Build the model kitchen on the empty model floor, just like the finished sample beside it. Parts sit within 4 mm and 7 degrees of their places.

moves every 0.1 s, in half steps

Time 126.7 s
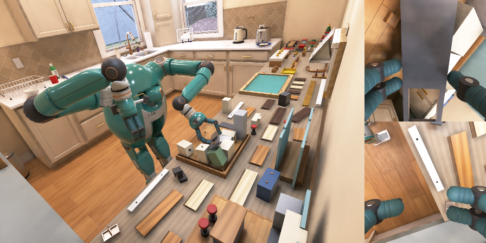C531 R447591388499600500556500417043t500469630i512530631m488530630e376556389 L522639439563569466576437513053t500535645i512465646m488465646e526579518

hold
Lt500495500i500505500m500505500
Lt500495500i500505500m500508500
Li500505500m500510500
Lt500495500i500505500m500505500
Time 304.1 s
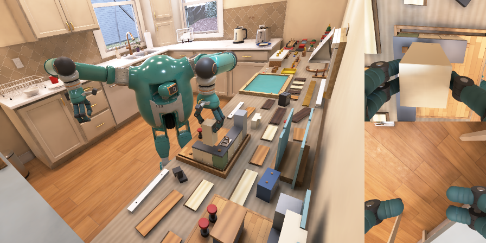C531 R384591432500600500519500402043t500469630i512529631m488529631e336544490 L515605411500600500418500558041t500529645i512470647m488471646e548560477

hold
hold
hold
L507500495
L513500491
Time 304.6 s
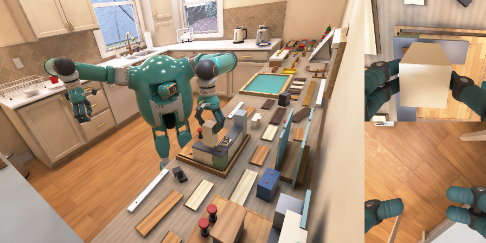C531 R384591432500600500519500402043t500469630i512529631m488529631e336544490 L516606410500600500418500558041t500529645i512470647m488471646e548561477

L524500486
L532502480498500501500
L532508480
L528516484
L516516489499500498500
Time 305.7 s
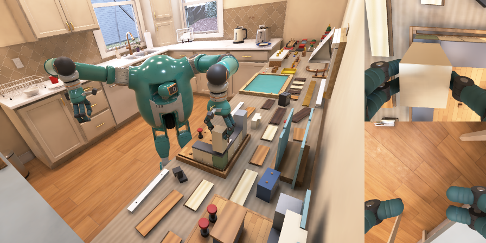C531 R384591432500600500519500402043t500469630i512529631m488529631e336544490 L524610405500600499418501558041t500529645i512470647m488471646e547563476

L499502503498500501500
L498504504
L499506503
L498508501
L500510500
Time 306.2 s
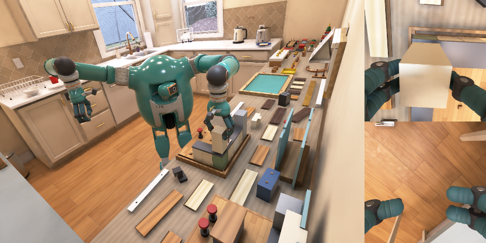C531 R384591432500600500519500402043t500469630i512529631m488529631e336544490 L523612406499600498418501558041t500529645i512470647m488471646e548564477

L500510500
L500510500
L500510500
hold
hold
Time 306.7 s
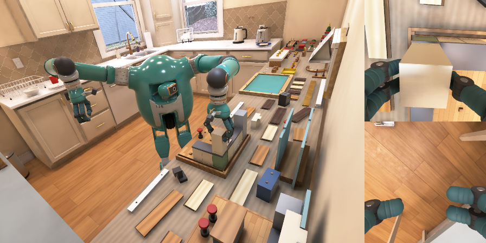C531 R384591432500600500519500402043t500469630i512529631m488529631e336544490 L523614406499600498418501558041t500529645i512470647m488471646e549565477

hold
hold
L500500500
hold
hold
hold
L500500500
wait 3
Lt500493498i500505499m500506499
Lt500498500i500502500m500502500
Lt500501500i500499500m500499500
Lt500502500i500497500m500498500
Lt500503500i500496500m500496500
Lt500504500i500495500m500495500
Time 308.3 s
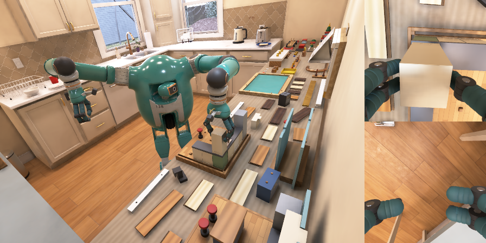C531 R384591432500600500519500402043t500469630i512529631m488529631e336544490 L523613406499600498418501558046t500531645i512468647m488468647e549565477

Lt500506500i500495500m500495500
hold
hold
hold
hold
hold
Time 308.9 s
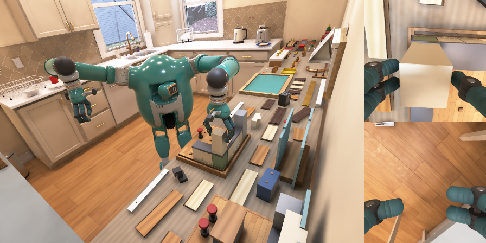C531 R384591432500600500519500402043t500469630i512529631m488529631e336544490 L523614406499600498418501558056t500537645i512463647m488464647e549565477

L500488500
L500472500t500496500i500505499m500504500
L500452500t500495500
L501444502t500497500i500503500m500503500
L511456505500498500500t500494499i500505499m500505499
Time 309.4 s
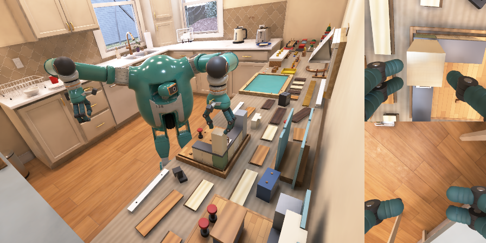C531 R384591432500600500519500402043t500469630i512529631m488529631e336544490 L524603406499600498418501558049t500533645i512467647m488467647e547560477

L523478513500496500500t500487497i500510498m500511498
L548492528500494500500t500500501i500501500m500501500
L572498541501490502500t500504501
L591500551501486502500i500495501
L602502556500484500500
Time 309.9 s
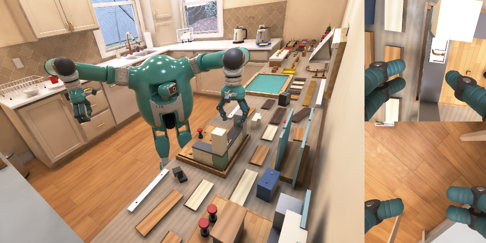C531 R384591432500600500519500402043t500469630i512529631m488529631e336544490 L542601416499600498413500550046t500532645i512469646m488469646e561559485

L606502558502484499500
L606500558503484501500m500499500
L607500560503484501500
L607500560500484500500
L607500560500484500500
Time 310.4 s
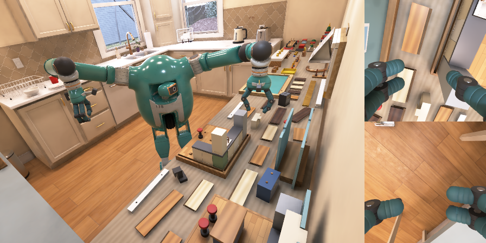C531 R384591432500600500519500402043t500469630i512529631m488529631e336544490 L571602431499600498407500536047t500533645i512468646m488468646e579560503

L607502560502484499500
L604510560502484499500
L607522560502484499500
L606546558501484502500
L606568558500484500500
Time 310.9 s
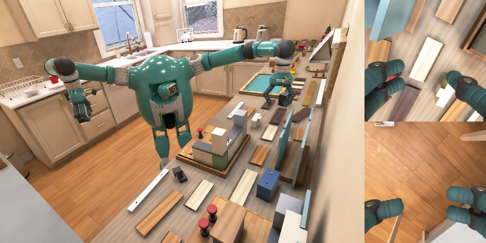C531 R384591432500600500519500402043t500469630i512529631m488529631e336544490 L600609448499600499402499521047t500533645i512468646m488468646e589561520

L603582558502484499500
L599590556502486499500e515518536
L578588543499488498500
L559576532499490498500
L532556519
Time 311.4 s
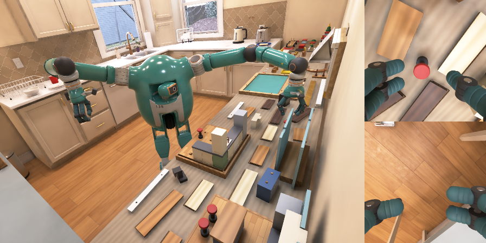C531 R384591432500600500519500402043t500469630i512529631m488529631e336544490 L622632460499600500400499510047t500533645i512468646m488468646e593567528

L513534508
L504516502
hold
hold
hold
L498508511
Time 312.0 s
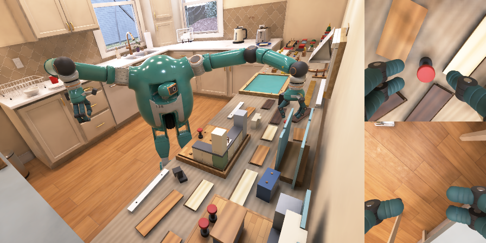C531 R384591432500600500519500402043t500469630i512529631m488529631e336544490 L623635460499600500400499510047t500533645i512468646m488468646e593569529

L497520524502498499500
L498538528
L497552524t500496500i500504500m500504500
L497546514t500495500m500505500
L501530504t500495500i500504500
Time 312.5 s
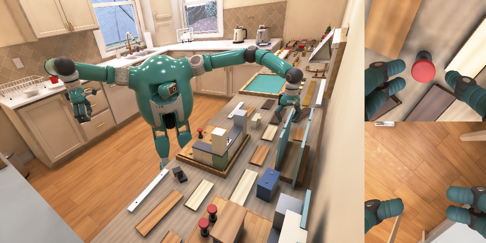C531 R384591432500600500519500402043t500469630i512529631m488529631e336544490 L622645466500600501400500509043t500531645i512471646m488471646e594570534

L499514498t500495500i500504500m500505500
Lt500496500i500504500m500504500
L500500500i500501500m500501500
Lt500492498i500506499m500506499
Lt500495500i500504500m500504500
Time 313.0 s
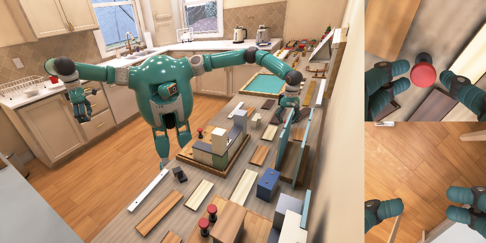C531 R384591432500600500519500402043t500469630i512529631m488529631e336544490 L622647466500600500400500509032t500524645i512475646m488475646e594571533

Lt500496500m500504500
Lt500497501i500503501m500504501
Li500504500m500504500
Lt500501500i500504500m500504500
Lt500495498i500504499m500503499
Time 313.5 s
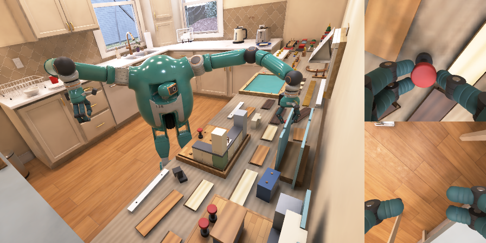C531 R384591432500600500519500402043t500469630i512529631m488529631e336544490 L622646466500600500400500509023t500521646i512480647m488481647e594571533

Lt500487495i500508497m500508497
Lt500481493i500511496m500511496
Lt500484494
Lm500511496
Lt500487495
Li500510497m500510497
L500498500t500488496i500509497m500509497
L496488501t500489496
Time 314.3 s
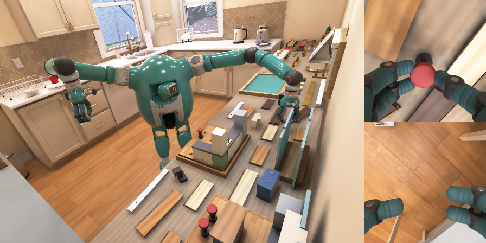C531 R384591432500600500519500402043t500469630i512529631m488529631e336544490 L622646466500600500400500509020t500518645i512480646m488482646e594571533

L488472501
L469446504m500508497
L445428509t500489496i500508497
L417430511
L395446514
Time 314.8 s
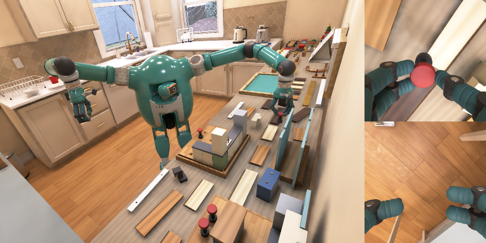C531 R384591432500600500519500402043t500469630i512529631m488529631e336544490 L610632467500600500400500509020t500518645i512480646m488481646e594564540

L384472514
L383490513
L379498515501502502500
L378500513501504502500
L380502512501508502500
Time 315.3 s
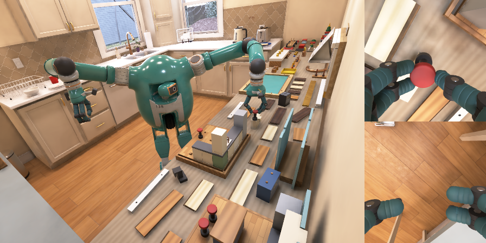C531 R384591432500600500519500402043t500469630i512529631m488529631e336544490 L578628472501600500401501510020t500518645i512480646m488481646e594560544

L380502512501512502500e498498472
L379502511501514502500
L379500508499516503500
L382502508499518503500
L381502507501520502500
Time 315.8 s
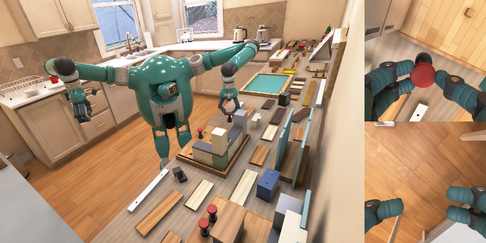C531 R384591432500600500519500402043t500469630i512529631m488529631e336544490 L545628475501600500403501524020t500518645i512480646m488481646e593562532

L380502502501524502500
L381504497501526502500e466518397
L394514490500530500500e457518399
L414522484500534500500
L448522480501530502500
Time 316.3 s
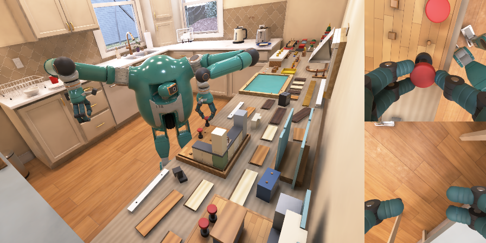C531 R384591432500600500519500402043t500469630i512529631m488529631e336544490 L515631474501600500413501549020t500518645i512480646m488481646e583568506

L481518479501522502500
L496512488498512501500
L499504496
hold
hold
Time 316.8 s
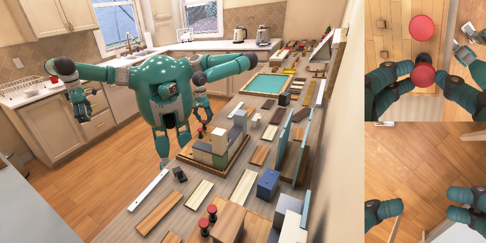C531 R384591432500600500519500402043t500469630i512529631m488529631e336544490 L513634471500600500419501558020t500518645i512480646m488481646e581570502

L502502499
L502506499502500499500
L503508498
L502510496
L503510498
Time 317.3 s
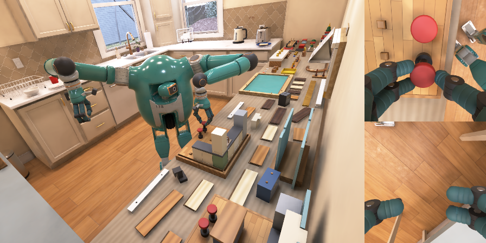C531 R384591432500600500519500402043t500469630i512529631m488529631e336544490 L513636471501600500419501558020t500518645i512480646m488481646e581571502

L502510499
L500510500
L498512501
L500512500
L500512500
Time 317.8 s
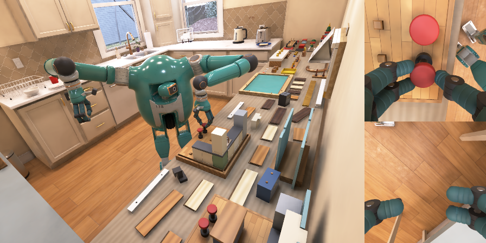C531 R384591432500600500519500402043t500469630i512529631m488529631e336544490 L513639471501600500419501558020t500518645i512480646m488481646e581573502

L500510500
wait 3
Lt500495498i500504499m500504499
Lt500501500i500499500m500499500
Lt500502500i500498500m500498500
Lt500503500i500497500m500497500
Lt500504500i500496500m500496500
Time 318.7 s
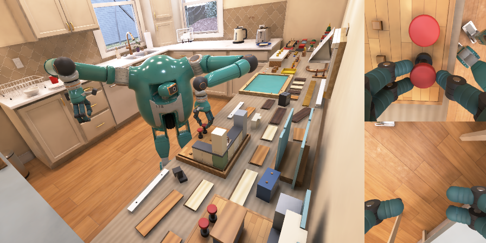C531 R384591432500600500519500402043t500469630i512529631m488529631e336544490 L513640471501600500419501558025t500521645i512478646m488479646e581574502

Lt500507500i500494500m500494500
Li500496500
Li500498500m500497500
hold
hold
hold
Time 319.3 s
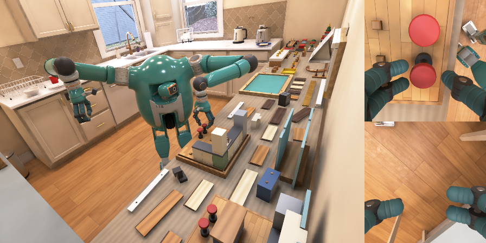C531 R384591432500600500519500402043t500469630i512529631m488529631e336544490 L513640471501600500419501558037t500527645i512473646m488474646e581574502

L506488501500498500500
L512472504500494500500t500505500i500495500m500495500
L532454512500484500500t500513500i500487500m500486500
L554444521500472500500t500515500i500485500m500485500
L579456530500458500500
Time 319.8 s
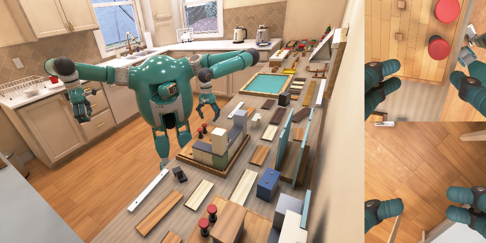C531 R384591432500600500519500402043t500469630i512529631m488529631e336544490 L522629474501600500410501544060t500539645i512462646m488462646e585568510

L597478538500448500500i500494500m500494500
L607492543500444500500
L610498543500444500500
L613500544500442500500
L612498542502442499500
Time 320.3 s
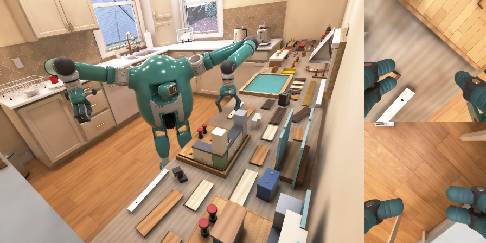C531 R384591432500600500519500402043t500469630i512529631m488529631e336544490 L552628485500600500400500491067t500543645i512458646m488458646e594559543

L610498543502442499500
L612500542499442498500
L610500543499442498500
L610500543500442500500e479478565
L611500545500442500500e481486554
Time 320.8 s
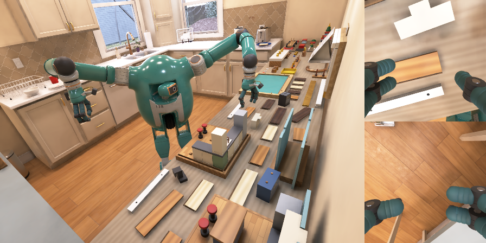C531 R384591432500600500519500402043t500469630i512529631m488529631e336544490 L582628497500600500420500440067t500543645i512458646m488458646e589550567

L613500544501442497500
L610500543501442497500
L610500543500442500500
L610498543500444500500
L613500544501442497500
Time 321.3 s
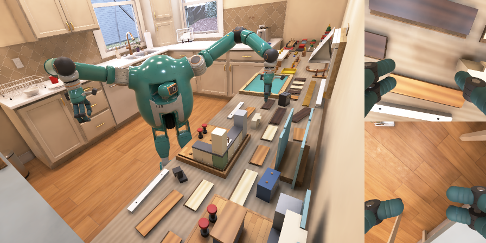C531 R384591432500600500519500402043t500469630i512529631m488529631e336544490 L613628509499600501464500407067t500543645i512458646m488458646e586547574

L610500543501442497500
L610500543499442498500
L610498543499442498500
L610500543502442499500
L613500544502442499500
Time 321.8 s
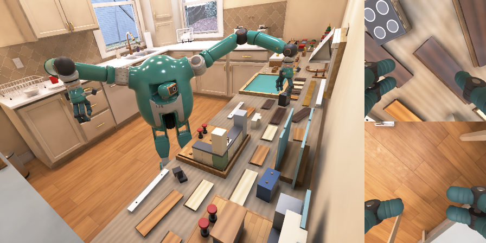C531 R384591432500600500519500402043t500469630i512529631m488529631e336544490 L643628520499600501519501402067t500543645i512458646m488458646e589550569

L609500542501444497500
L594498537499452498500
L576498530499460498500
L559498522501470497500
L540498516501480497500
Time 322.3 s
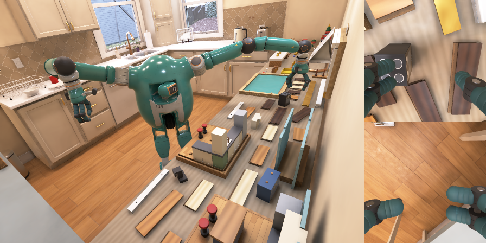C531 R384591432500600500519500402043t500469630i512529631m488529631e336544490 L665628528499600500554500416067t500543645i512458646m488458646e594562554

L520498508501488497500
L508500504
hold
hold
L492500506
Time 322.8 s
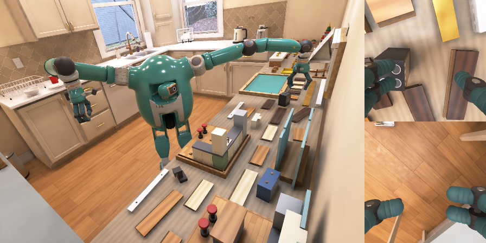C531 R384591432500600500519500402043t500469630i512529631m488529631e336544490 L666628529500600500557500418067t500543645i512458646m488458646e595564551

L481500511
L461504522
L446512527
L444528529
L456546521e486482539
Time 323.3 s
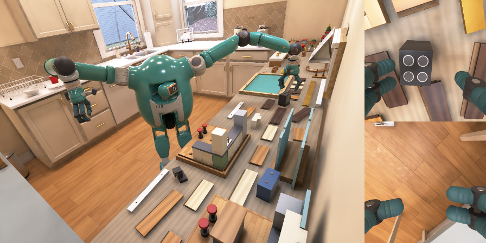C531 R384591433500600500519500402043t500469630i512529631m488529631e336544490 L655632536501600500557500418067t500543645i512458646m488458646e590552566

L475560510
L489562502t500496500i500504500m500504500
L498548504501500502500t500495500i500505500m500505500
L500528500t500495500m500505500
L502512499t500495500i500505500m500505500
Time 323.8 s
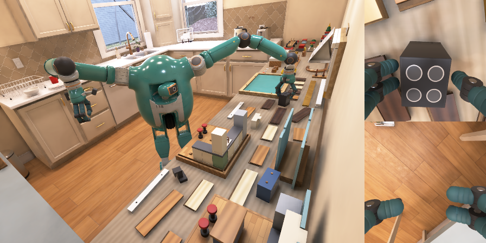C531 R384591432500600500519500402043t500469630i512529631m488529631e336544490 L652645536500600500557500418059t500538645i512462646m488463646e591554566

Lt500494500i500504500m500504500
Lt500498500m500502500
Lt500495500i500504500m500504500
Lt500497500
Lt500495500i500505500m500505500
Lt500496500i500505500m500505500
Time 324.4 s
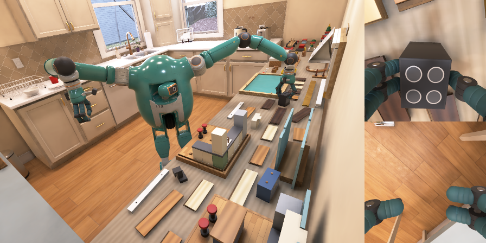C531 R384591432500600500519500402043t500469630i512529631m488529631e336544490 L653645536500600500557500418047t500532645i512468646m488468647e591555565

Lt500496499i500503499m500503499
Lt500488497i500508498m500508498
Lt500481495i500513497m500513497
Lt500483495
Lt500483495i500514497m500514497
Lt500485496i500513498m500513498
Lt500486496i500512498m500512498
L498498501t500487497i500511498m500511498
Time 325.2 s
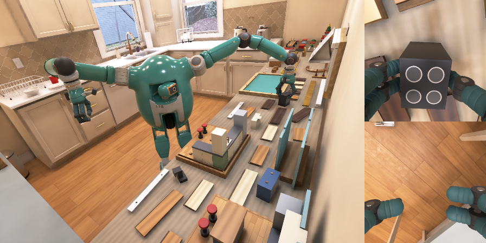C531 R384591432500600500519500402043t500469630i512529631m488529631e336544490 L653645536500600500557500418043t500529645i512469646m488470646e591555565

L497486499t500488497i500510498
L493470497500504500500m500510498
L476446490500518500500t500489497
L455424480500534500500i500509498m500509498
L429412467500552500500
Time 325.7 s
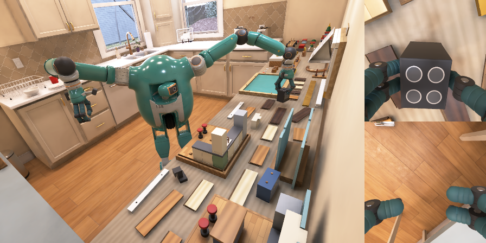C531 R384591432500600500519500402043t500469630i512529631m488529631e336544490 L647634534500600500546500411043t500530645i512469646m488470647e587549572

L409410456498568501500
L397416452501580502500e466472550
L391430451501584502500e472484541
L390454449499584503500e480492528
L389480448499586503500e490498517
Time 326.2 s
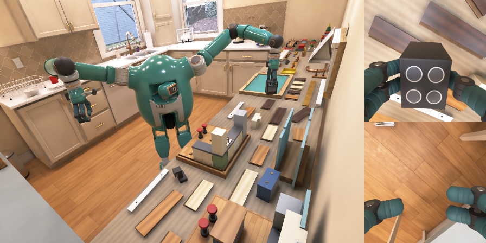C531 R384591432500600500519500402043t500469630i512529631m488529631e336544489 L620613522501600500475501403043t500530645i512469646m488470647e579542584

L389492448499586503500e498504508
L389498448501584502500e506508498
L390502449501584502500e513512487
L390502449499584503500
L392500448499584503500
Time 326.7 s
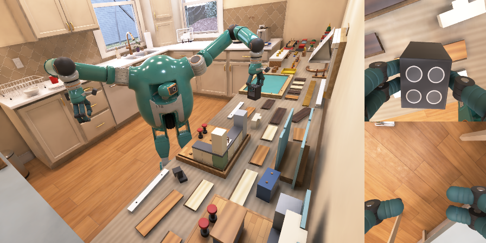C531 R384591432500600500519500402043t500469630i512529631m488529631e336544489 L589612508501600500412501452043t500530645i512469646m488470647e581544582

L389500448499584503500
L389500448501584502500
L390500449501584502500
L390500449499584503500
L389502448499584503500
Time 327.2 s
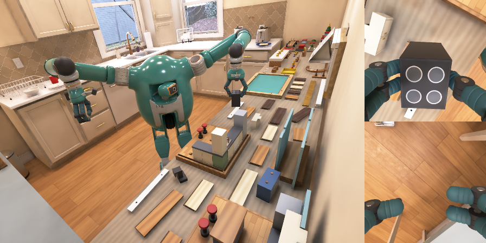C531 R384591432500600500519500402043t500469630i512529631m488529631e336544489 L559612495500600500405500530043t500530645i512469646m488470647e590550563

L390500449498584501500
L390500449500584500500e509532361
L388500451501584502500e491530353
L390500449501584502500
L388504451501584502500
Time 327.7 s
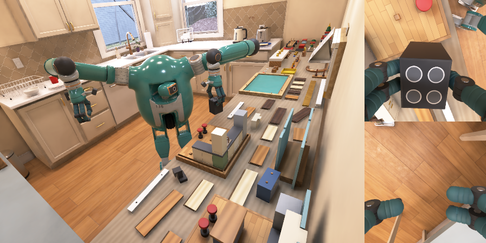C531 R384591432500600500519500402043t500469630i512529631m488529631e336544489 L529613481500600501456500590043t500530645i512469646m488470647e590560524

L389498448498582501500
L390500449498582501500e428518375
L389500452498584501500e417514387
L391500451498584501500e411516399
L393500450500584500500e404514410
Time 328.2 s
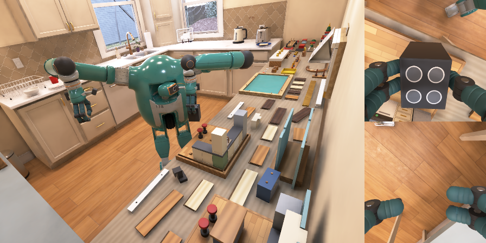C531 R384591432500600500519500402043t500469630i512529631m488529631e336544490 L499612468500600500533500594043t500530645i512469646m488470647e569566490

L403502458500574500500e410512429
L417500465498562501500e423506448
L443500474499546503500
L465500485499528503500
L485498493498512501500
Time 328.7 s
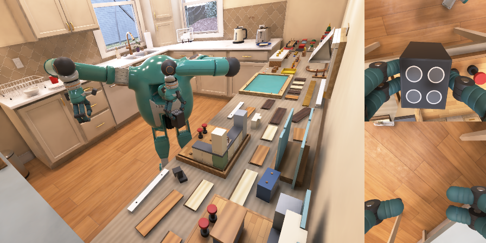C531 R384591432500600500519500402043t500469630i512529631m488529631e336544490 L479613459500600500576500565043t500530645i512469646m488470647e551568477

hold
hold
hold
L500500500 B503498503
B512492513
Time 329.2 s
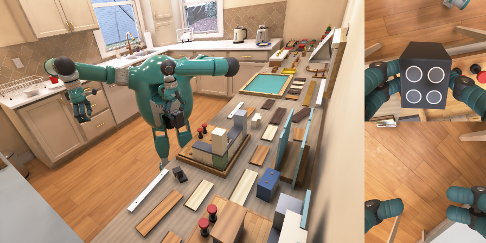C531 R385591431500600500520500402043t500469630i512529631m488529631e336544489 L479612459500600499576500565043t500530645i512469646m488470647e550568477

B524485526
B536478538
B544474546
B547472550
B546473549
